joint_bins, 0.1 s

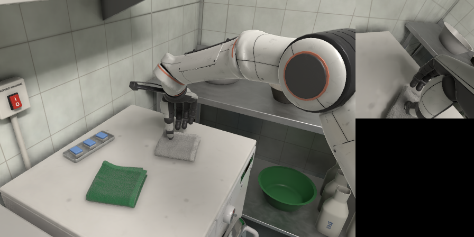R joints -22 37 76 -49 50 50, 789 210 39, 0 0 -100, 94 -34 0, 40, tips 22 35 176, 30 95 178, 6 97 178, -18 97 173, -39 101 155. Torso joints 431. Camera -22 363 546, 85 -18 -49, -19 -98 2

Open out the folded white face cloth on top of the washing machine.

128 128 129 127 127 130 60 128 130 128 128 126 128 128 127 128 128 127 128 128 127 128 128
